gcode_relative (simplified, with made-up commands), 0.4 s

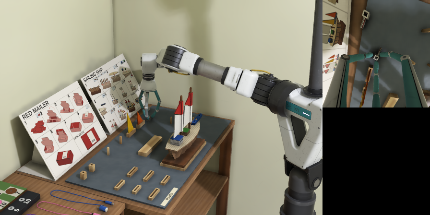R 180 -860 33, 0 0 -100, -30 95 0, 26, tips 0 -19 200, 17 10 200, -17 10 199. Base. Camera 1389 1097 1118, -50 -76 -41, -84 55 1

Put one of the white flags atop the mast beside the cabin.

G91 G1 X-0.1 Y0.3 Z-5.1 A0.0 B0.0 C0.0 S21.1
M100 (thumb) 0.0 3.1 0.2
M100 (index) 1.6 1.1 0.4
M100 (middle) -1.7 1.1 0.3
